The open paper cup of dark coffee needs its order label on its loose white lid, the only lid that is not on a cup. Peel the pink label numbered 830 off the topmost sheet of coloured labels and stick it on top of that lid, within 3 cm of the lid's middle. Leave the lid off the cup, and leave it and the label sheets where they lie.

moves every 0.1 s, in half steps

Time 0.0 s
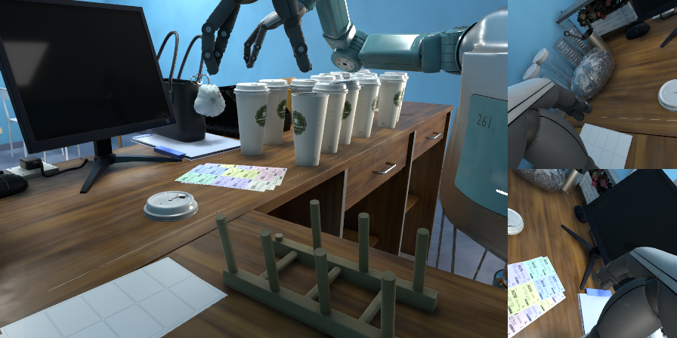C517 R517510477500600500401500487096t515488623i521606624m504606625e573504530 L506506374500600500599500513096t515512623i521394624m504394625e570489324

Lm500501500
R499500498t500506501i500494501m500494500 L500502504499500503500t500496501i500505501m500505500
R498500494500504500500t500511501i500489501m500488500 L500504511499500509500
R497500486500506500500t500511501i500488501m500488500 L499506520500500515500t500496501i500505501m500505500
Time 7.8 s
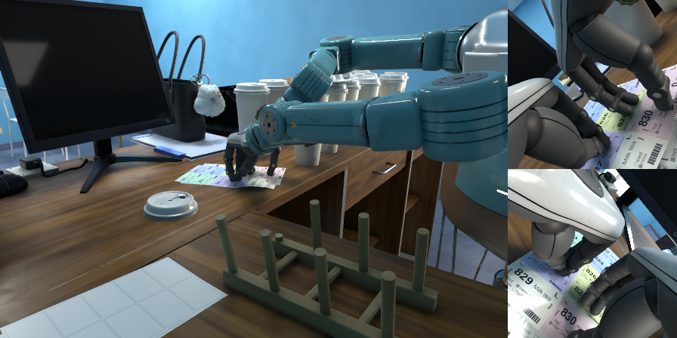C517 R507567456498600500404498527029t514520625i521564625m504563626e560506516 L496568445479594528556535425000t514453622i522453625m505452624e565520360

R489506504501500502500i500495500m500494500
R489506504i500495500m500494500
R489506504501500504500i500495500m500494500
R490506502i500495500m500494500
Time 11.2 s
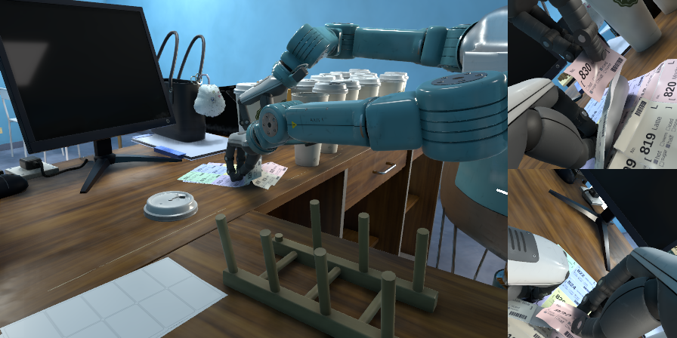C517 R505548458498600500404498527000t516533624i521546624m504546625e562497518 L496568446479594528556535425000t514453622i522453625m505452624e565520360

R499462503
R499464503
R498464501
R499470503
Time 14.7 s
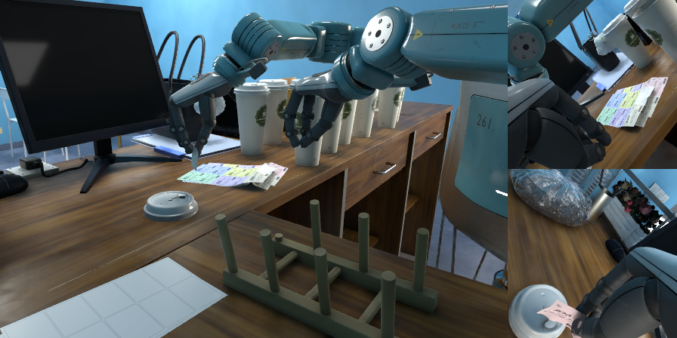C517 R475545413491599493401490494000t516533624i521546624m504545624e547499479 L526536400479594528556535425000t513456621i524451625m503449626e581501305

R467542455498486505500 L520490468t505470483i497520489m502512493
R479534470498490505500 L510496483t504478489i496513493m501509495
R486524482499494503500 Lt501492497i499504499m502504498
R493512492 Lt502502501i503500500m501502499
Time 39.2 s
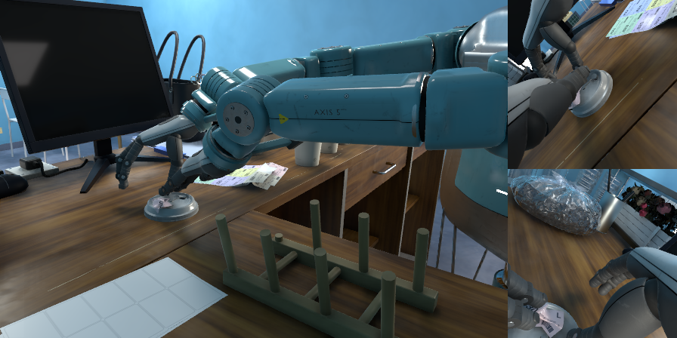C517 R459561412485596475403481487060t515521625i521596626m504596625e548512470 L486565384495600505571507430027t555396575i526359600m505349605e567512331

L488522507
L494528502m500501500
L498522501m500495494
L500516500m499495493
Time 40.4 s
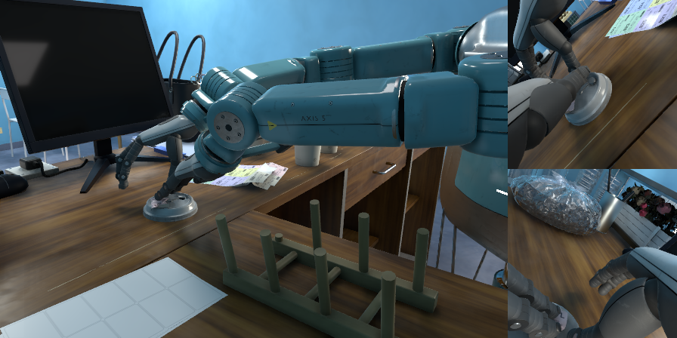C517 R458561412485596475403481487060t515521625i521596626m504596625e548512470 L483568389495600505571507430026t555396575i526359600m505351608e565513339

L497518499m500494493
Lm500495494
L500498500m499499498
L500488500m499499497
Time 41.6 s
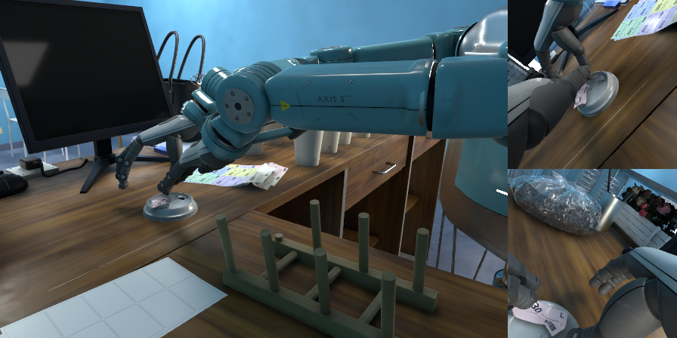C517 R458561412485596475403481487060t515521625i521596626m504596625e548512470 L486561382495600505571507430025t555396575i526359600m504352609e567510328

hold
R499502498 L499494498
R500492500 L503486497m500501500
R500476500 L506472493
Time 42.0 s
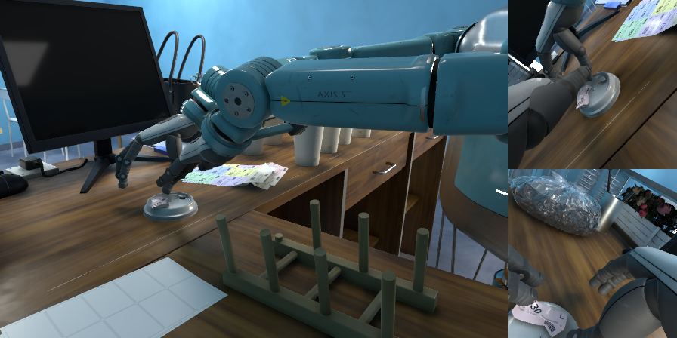C517 R458560412485596475403481487061t515520625i521596626m504596625e548512471 L486559381495600505571507430026t555396575i526359600m504351608e568509328

R501456502 L511462489m500501500
R506444509 L514454486m500495493e509468475
R510440515 L518454486
R519442525 L520456486
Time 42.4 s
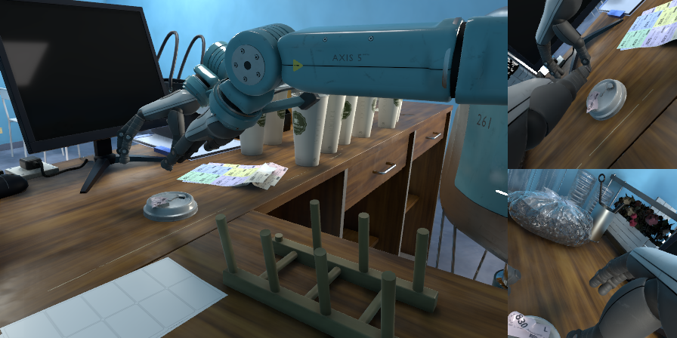C517 R460548414485596475403481487062t515519625i521596626m504596625e547507475 L490550379495600505571507430026t555396575i526359600m504350607e569503323

R528450532 L522458485
R532458537 L521462483
R535466540 L522466485
R531476535 L519476488
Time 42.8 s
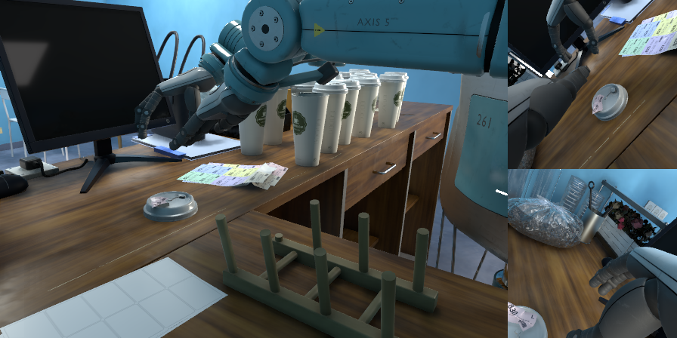C517 R467540422484596475403481487062t515519625i521596626m504596625e549502489 L494542375495600505571507430027t555396575i526359600m504350606e573499317

R522486523 L512482491
R513494512 L506490493
hold
R501500502
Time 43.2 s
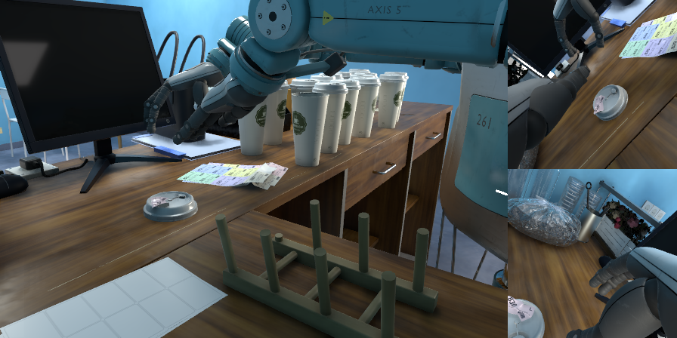C517 R470538424485596475403481487062t515519625i521596626m504596625e550500494 L496540374495600505571507430027t555396575i526359600m504350606e574498315

hold
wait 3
L501500502
hold
hold
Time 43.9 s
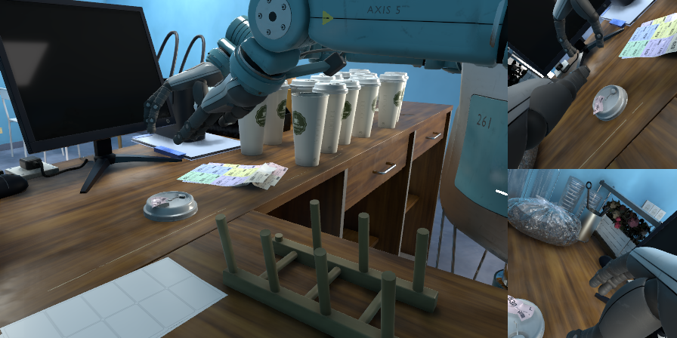C517 R470538424485596475403481487062t515519625i521596626m504596625e550500494 L496540374495600505571507430027t555396575i526359600m504350606e574498315

hold
hold
hold
hold
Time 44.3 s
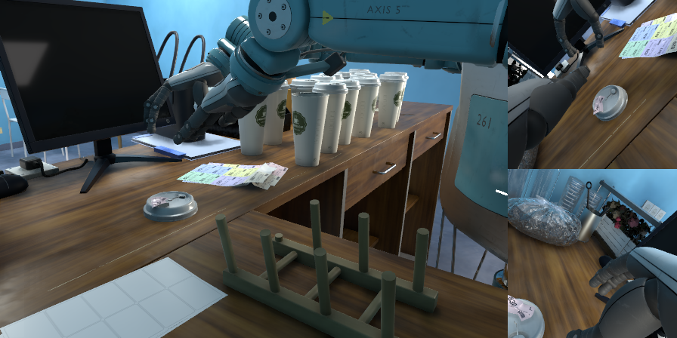C517 R470538424485596475403481487062t515519625i521596626m504596625e550500494 L496540374495600505571507430027t555396575i526359600m504350606e574498315

hold
hold
hold
hold
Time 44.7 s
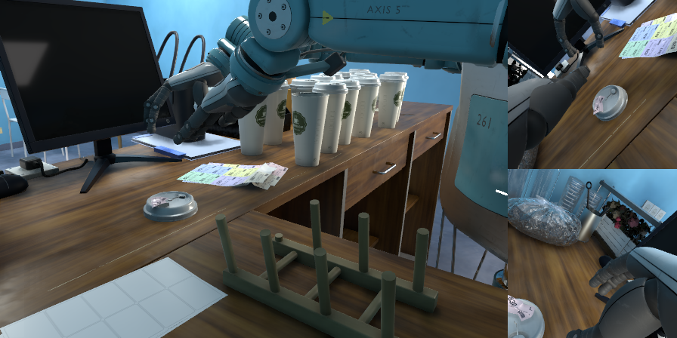C517 R470538424485596475403481487062t515519625i521596626m504596625e550500494 L496540374495600505571507430027t555396575i526359600m504350606e574498315

done
